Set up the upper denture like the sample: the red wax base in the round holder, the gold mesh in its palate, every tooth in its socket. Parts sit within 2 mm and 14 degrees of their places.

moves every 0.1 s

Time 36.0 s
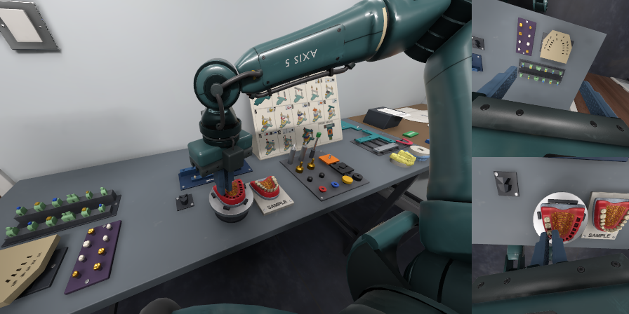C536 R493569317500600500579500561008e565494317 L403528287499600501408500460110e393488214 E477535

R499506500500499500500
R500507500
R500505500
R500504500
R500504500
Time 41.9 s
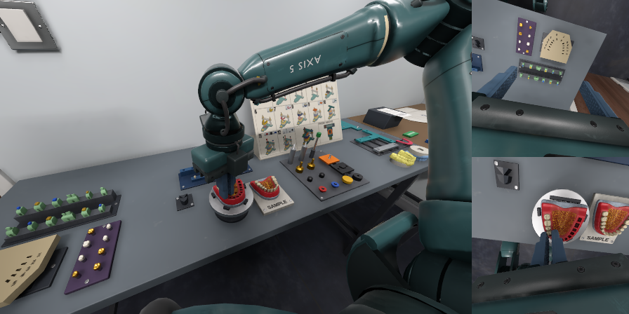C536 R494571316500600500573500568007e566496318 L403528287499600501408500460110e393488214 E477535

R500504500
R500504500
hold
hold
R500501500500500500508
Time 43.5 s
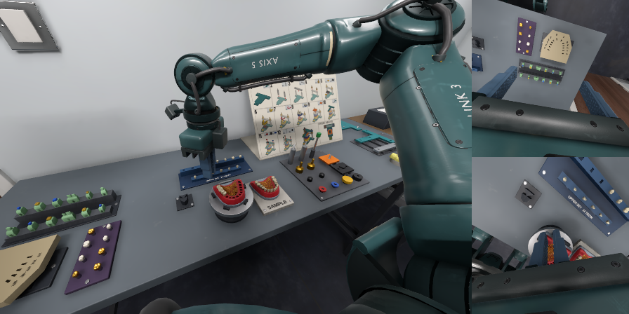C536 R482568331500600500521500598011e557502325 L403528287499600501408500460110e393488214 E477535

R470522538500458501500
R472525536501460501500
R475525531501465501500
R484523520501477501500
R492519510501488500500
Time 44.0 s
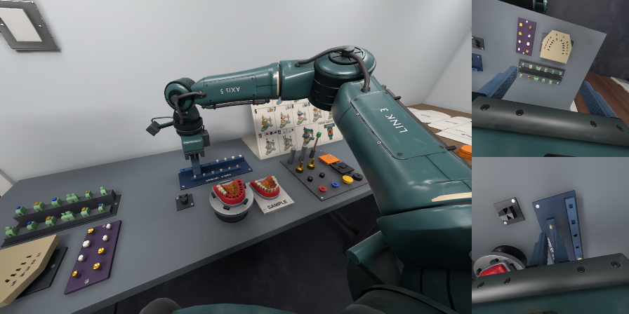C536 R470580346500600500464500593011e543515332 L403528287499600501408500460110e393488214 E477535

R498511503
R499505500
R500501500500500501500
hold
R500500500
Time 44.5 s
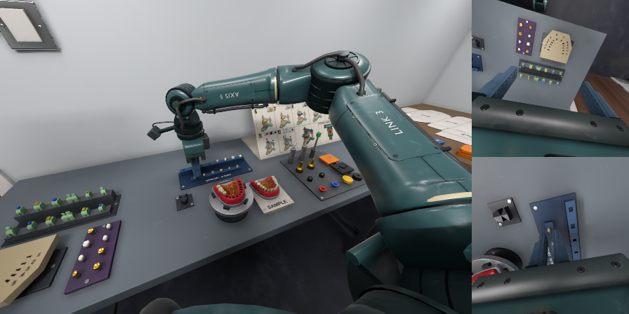C536 R470582346500600500462500593011e543517332 L403528287499600501408500460110e393488214 E477535

hold
R500501500
R500504500
R500508500
R499509500
R500507500500500500497
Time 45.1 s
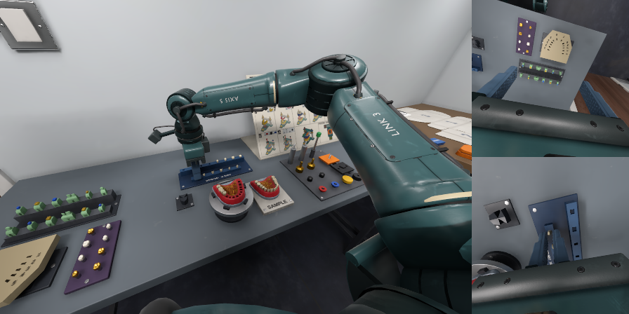C536 R470585346500600500462500593011e542518333 L403528287499600501408500460110e393488214 E477535

hold
R500501500
hold
R500500500
R500493500
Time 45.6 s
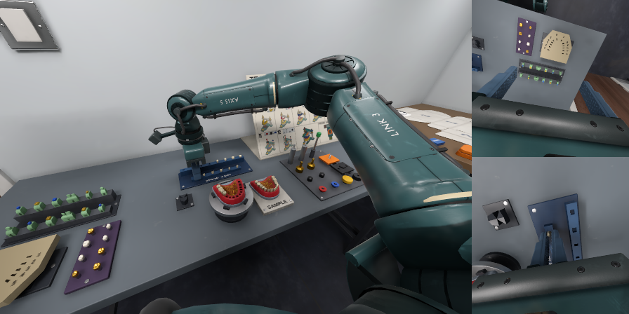C536 R470585346500600500463500593007e542518333 L403528287499600501408500460110e393488214 E477535

R501485498500501500500
R507476491500508500500e508483494
R515471482500516499500
R524469472500525499500
R530472464500532500500
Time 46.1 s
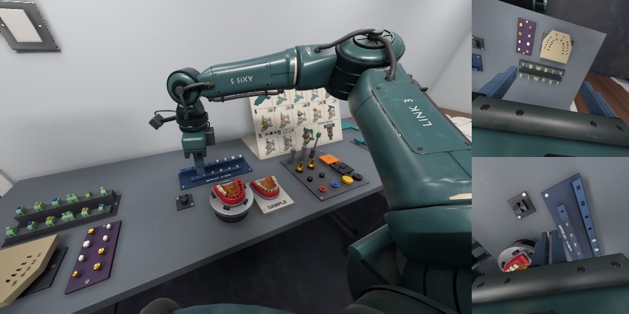C536 R477572338500600500489500599007e549510330 L403528287499600501408500460110e393488214 E477535

R534476460499536500500
R535481458499537500500e535475480
R535489458499537499500
R532497460499535499500
R523505472499525499500
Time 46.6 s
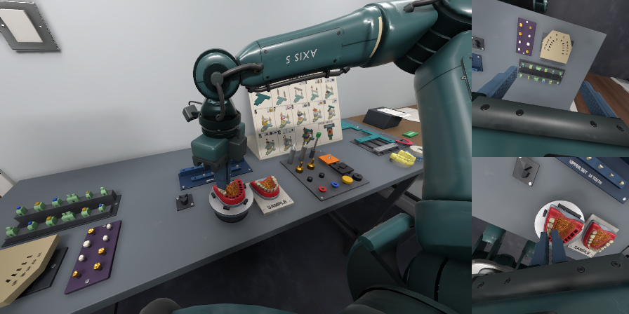C536 R493566318500600500545500589007e566498320 L403528287499600501408500460110e393488214 E477535

R513510485500514500500
R505509494
R501505499
hold
hold
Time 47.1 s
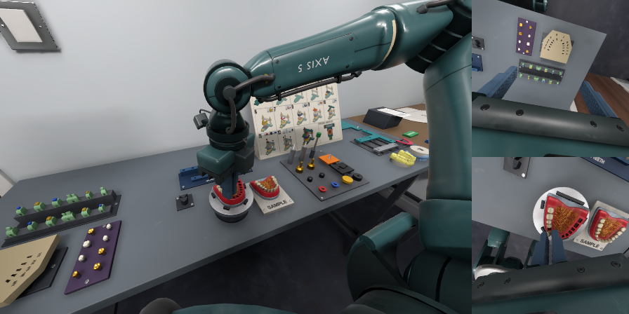C536 R496569314500600500556500583007e569498319 L403528287499600501408500460110e393488214 E477535

hold
R500504500500501500500
R499507500
R499507500
R500505500
R500503500
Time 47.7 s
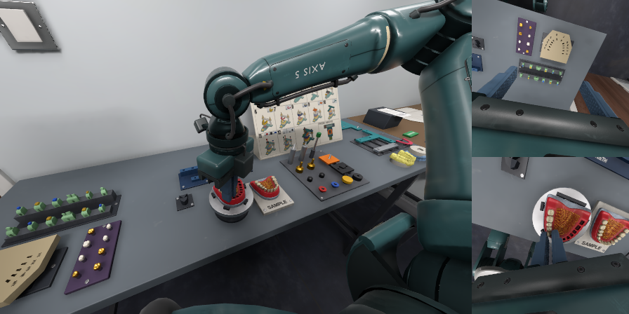C536 R496572315500600500557500582007e568499320 L403528287499600501408500460110e393488214 E477535

hold
hold
hold
R500500500500500500503
hold
R499494501500499500500
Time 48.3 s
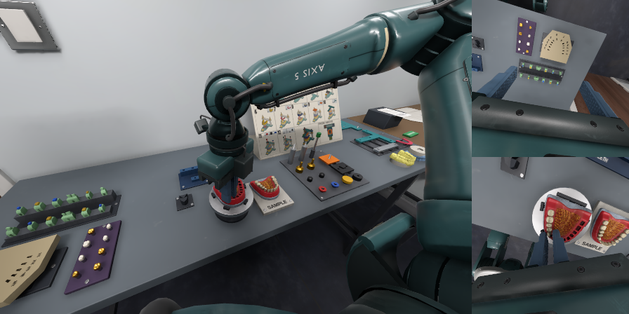C536 R496572315500600500557500582010e568499320 L403528287499600501408500460110e393488214 E477535

R498483504500497500500
R491480517502487500500
R480489536506471501500e487505507
R471503550508459501500e479512514
R469514554509456500500e476518518
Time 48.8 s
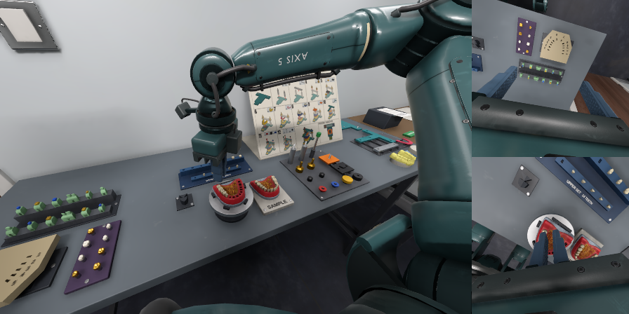C536 R489566327498600506524494597010e564500323 L403528287499600501408500460110e393488214 E477535

R471522552510457499500e476521519
R473528548510460499500e477523517
R479530537508469499500
R487527522505482499500
R494519509502492500500
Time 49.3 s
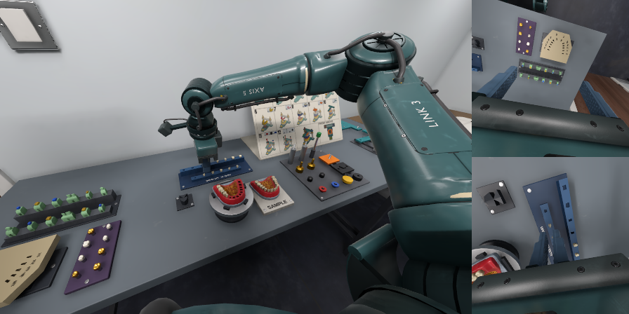C536 R477579348493598517465482592010e553511330 L403528287499600501408500460110e393488214 E477535

R498510502
R500504501501500500500
hold
hold
hold
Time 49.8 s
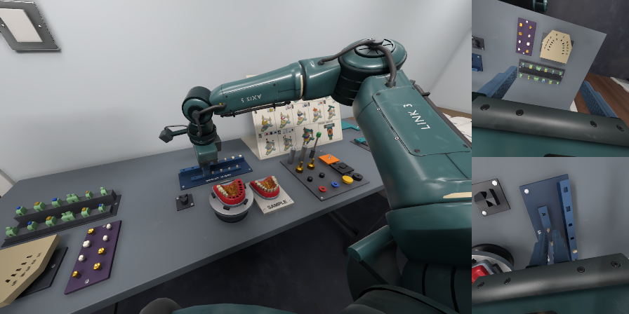C536 R476582349493598518463481591010e552512331 L403528287499600501408500460110e393488214 E477535

R500505500
R500509499
R500510499
R500507500500500500497
hold
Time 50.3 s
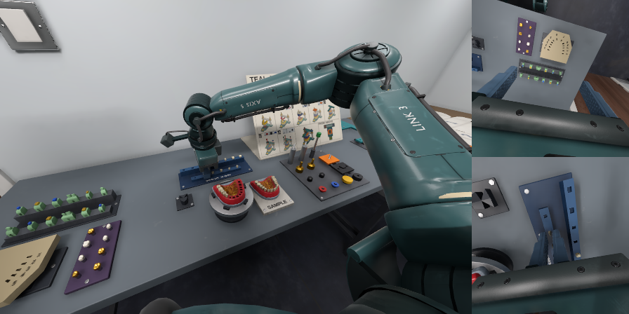C536 R476585349493598518463481591010e552514332 L403528287499600501408500460110e393488214 E477535

hold
hold
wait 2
R500500500
R500494500
R501486499
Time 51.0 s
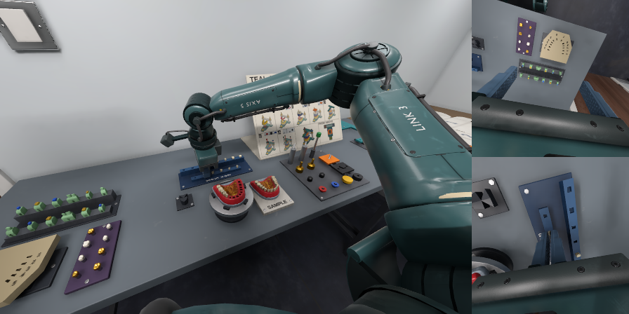C536 R476585349493598518463481591005e552514331 L403528287499600501408500460110e393488214 E477535

R505476492500503500500
R511469483499508500500
R518467471498513500500e517477486
R524469462498517500500e520475483
R528476456498520500500e522478483
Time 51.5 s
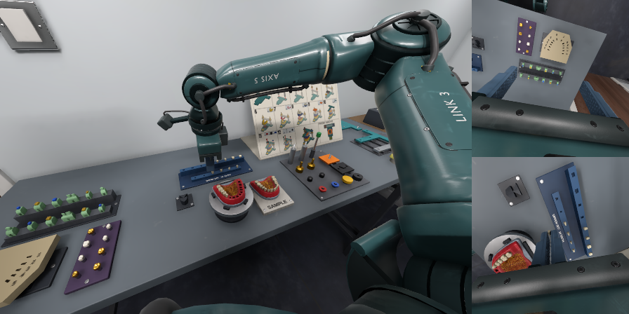C536 R483570338496598517479482596005e559504326 L403528287499600501408500460110e393488214 E477535

R529484454498522499500e521482484
R529492453498522499500e518484484
R528498456498520499500e516487485
R520505469498514499500
R511510483499508499500
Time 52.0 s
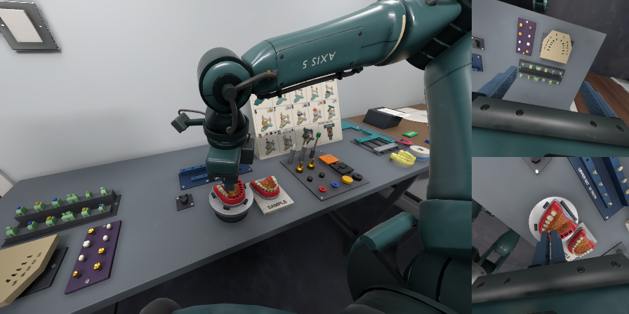C536 R497566316501599515513485598005e568497319 L403528287499600501408500460110e393488214 E477535

R504510493
R501506498
R500502500
hold
hold
R500503500
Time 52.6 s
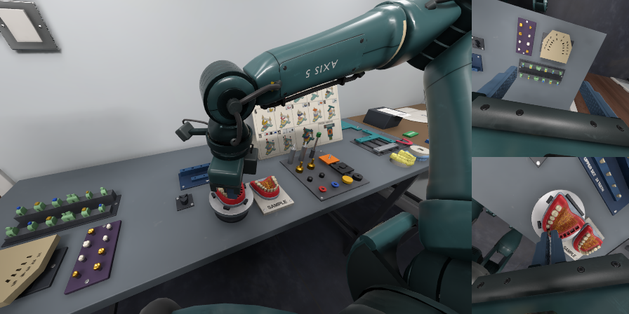C536 R498569315503599515516485598005e568497319 L403528287499600501408500460110e393488214 E477535

R500506500499500501500
R500507500
R500505500
hold
hold
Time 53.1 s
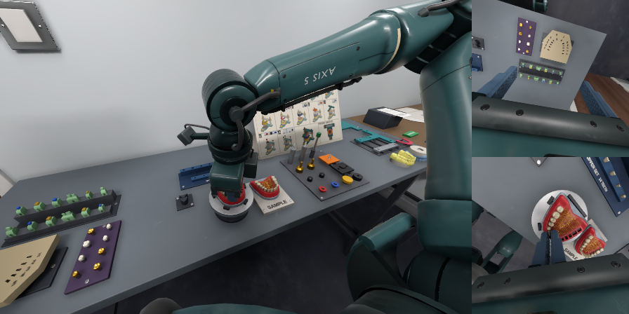C536 R498571315502599514516486598005e568498320 L403528287499600501408500460110e393488214 E477535

hold
R500501500500500500505
hold
hold
hold
R500494502
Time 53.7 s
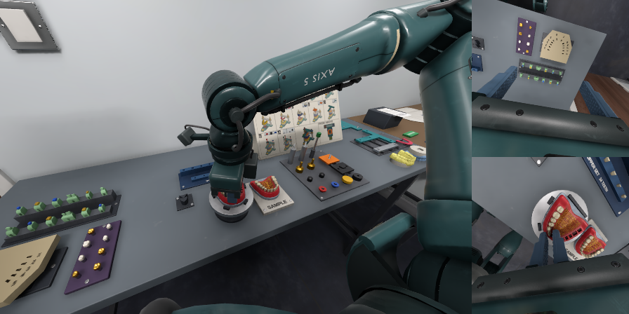C536 R498572315502599514516486598010e568498320 L403528287499600501408500460110e393488214 E477535

R498483505500498500500
R492480519500492500500
R483488539501483500500e495507507
R478502554501478500500e489514514
R476512558502476500500e485519518
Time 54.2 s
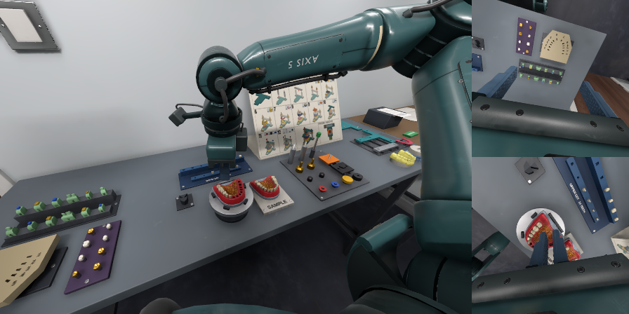C536 R492566329499599515496485599010e566501322 L403528287499600501408500460110e393488214 E477535

R477521555502477501500e484523519
R479529551502478501500e483525518
R484532540502483500500
R491529523502490500500
R496520509
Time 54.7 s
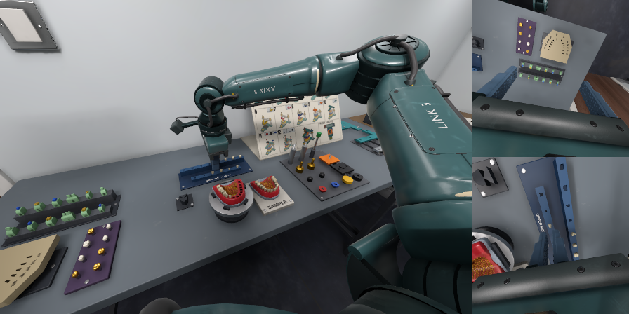C536 R483579351494599516464483592010e559512330 L403528287499600501408500460110e393488214 E477535

R498510503
R499504501
R500501500500499500500
R500500499
hold
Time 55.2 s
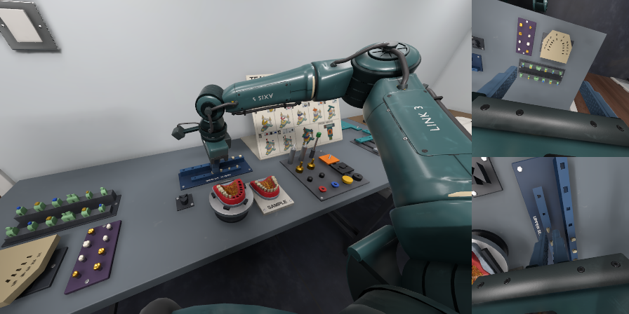C536 R483582352494599516463483591010e558514331 L403528287499600501408500460110e393488214 E477535

hold
R500505500
R500509499
R500510499
R500507500
R500504500
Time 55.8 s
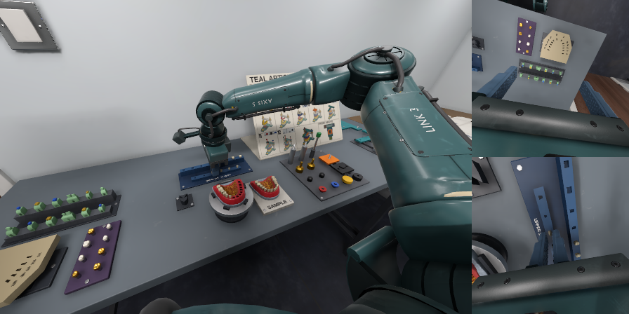C536 R483585351494599516463483591010e558515332 L403528287499600501408500460110e393488214 E477535

hold
R500501500500500500497
hold
hold
hold
R500500500
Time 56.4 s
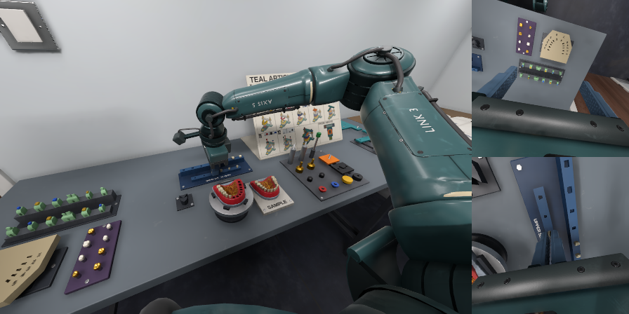C536 R483586352494598516463482591005e558515332 L403528287499600501408500460110e393488214 E477535

R500494500
R501486499
R504475492500501500500
R508469483499503500500
R514467470499505500500e516480487
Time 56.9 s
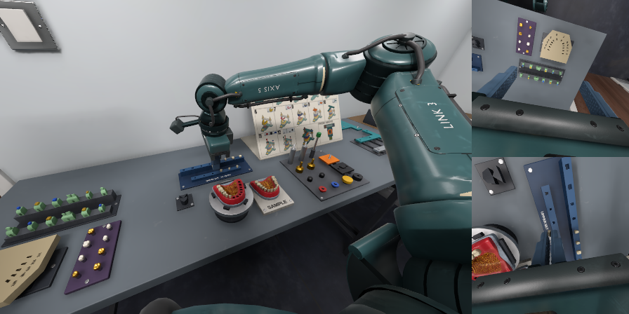C536 R485575347494599516466483592005e561511330 L403528287499600501408500460110e393488214 E477535

R519469461498506500500e520478484
R522475453498506499500
R524484450498507499500
R524493450498507499500
R522499454498507499500
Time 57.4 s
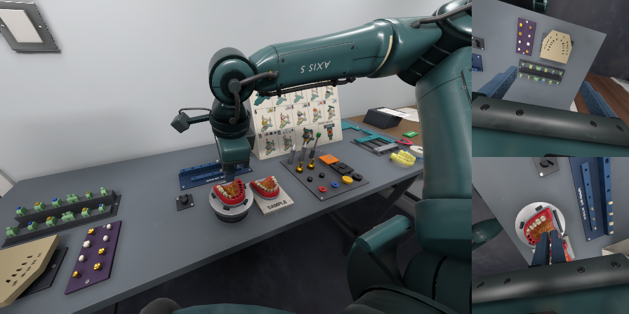C536 R497566322496599514476485596005e572503322 L403528287499600501408500460110e393488214 E477535

R516505467498505499500e509494492
R509509481
R503509492499501500500
R501506498
hold
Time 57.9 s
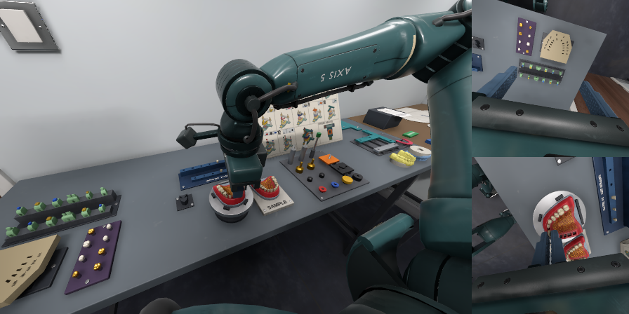C536 R500569315497599513480487597005e574502320 L403528287499600501408500460110e393488214 E477535

hold
hold
R500501500497500499500
R500503500495500499500
R499504500494500499500
R500505500495500499500
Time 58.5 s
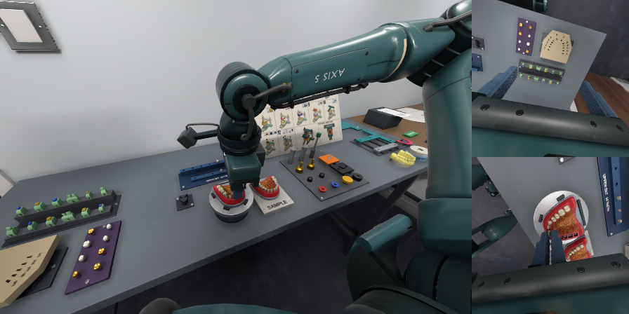C536 R500570315498600507480493598005e574503322 L403528287499600501408500460110e393488214 E477535

R500505500
R500504500
R500502500
R500501500
hold
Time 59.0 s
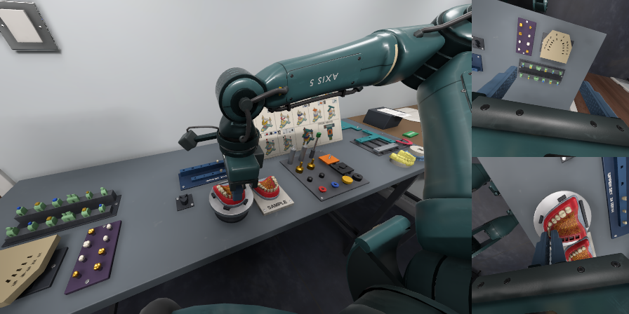C536 R500572315499600505480495598005e573504322 L403528287499600501408500460110e393488214 E477535

hold
R500500500500500500505
hold
hold
hold
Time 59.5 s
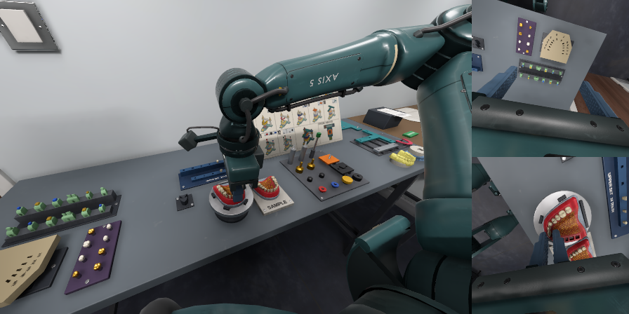C536 R500572315499600505480495598010e573505322 L403528287499600501408500460110e393488214 E477535

R500498500
R499489504500499500500
R497480511501498500500
R492484530503496501500
R486495549505494502500e492505506
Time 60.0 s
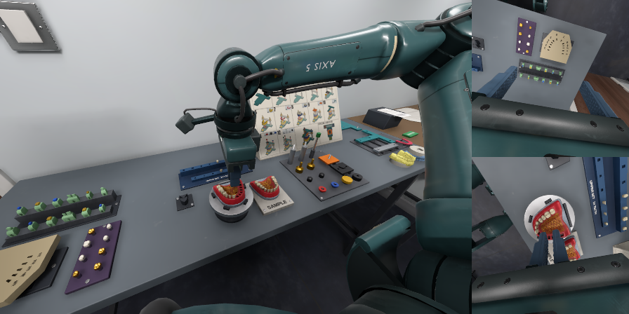C536 R498566324498600507476492597010e573504322 L403528287499600501408500460110e393488214 E477535

R484508559505492502500e488510510
R484517560505492501500e485513513
R485526556505493501500e485517514
R487531549505494501500e485518514
R491530533504496501500e491515510
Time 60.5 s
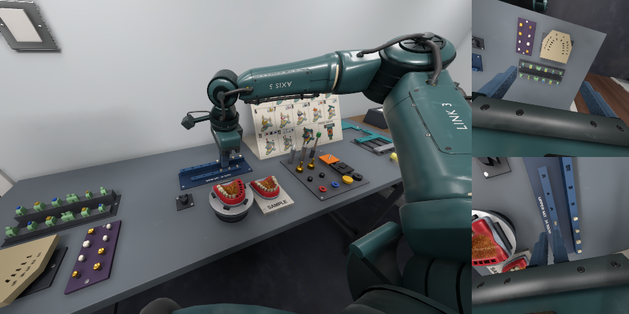C536 R490577352495599514465485592010e566511328 L403528287499600501408500460110e393488214 E477535

R495524516503498501500
R498515505
R499507501
hold
R500500500
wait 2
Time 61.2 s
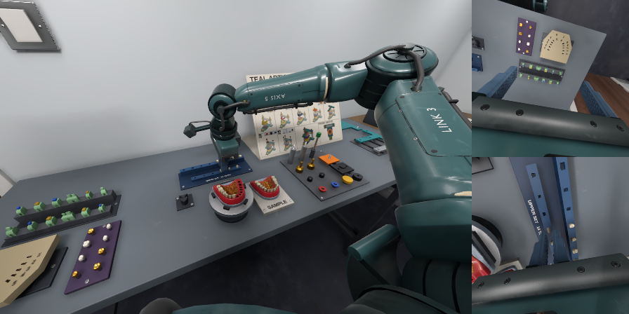C536 R489582354494598516464483591010e564514330 L403528287499600501408500460110e393488214 E477535

R500505500
R500509500
R500510500
R500507500
R500504500
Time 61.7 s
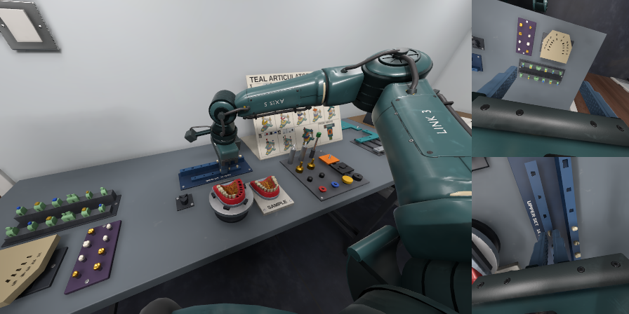C536 R489586354494598516464482591010e564516331 L403528287499600501408500460110e393488214 E477535

hold
R500501500500500500497
hold
hold
hold
R500500500
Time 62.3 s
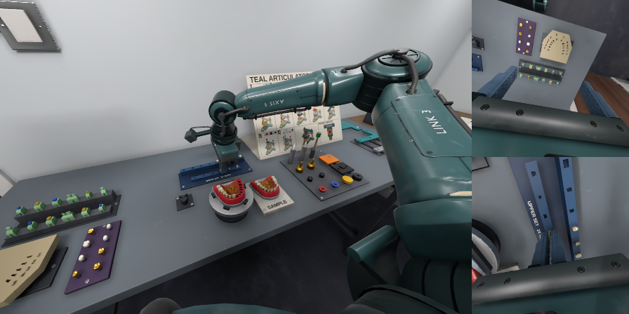C536 R489586354494598516464482592005e564516331 L403528287499600501408500460110e393488214 E477535

R500494500
R501486499500499500500
R503476492500498500500
R505470482499497500500
R510467469499496499500
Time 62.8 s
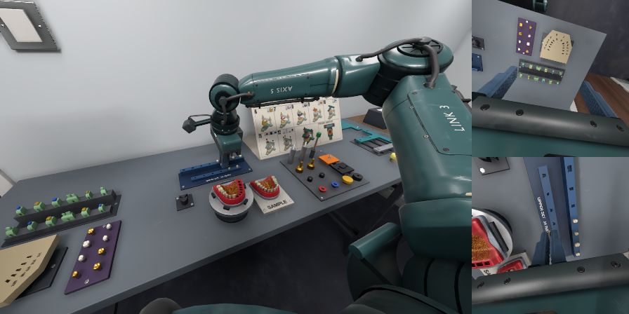C536 R491575349493599515461483590005e567513329 L403528287499600501408500460110e393488214 E477535

R514468459499494499500e518483486
R516475452498493499500e520485485
R517483449498492499500e520489486
R517493449498492499500e518494489
R516499452498493499500e515496491
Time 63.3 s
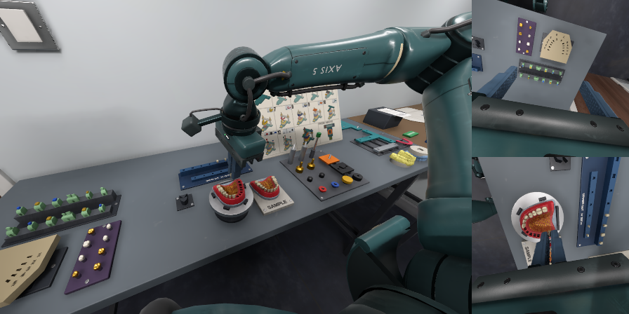C536 R499566324493599513449485585005e577506322 L403528287499600501408500460110e393488214 E477535

R512505465498495499500
R506509481499497499500
R502509492
R501506498499499500500
hold
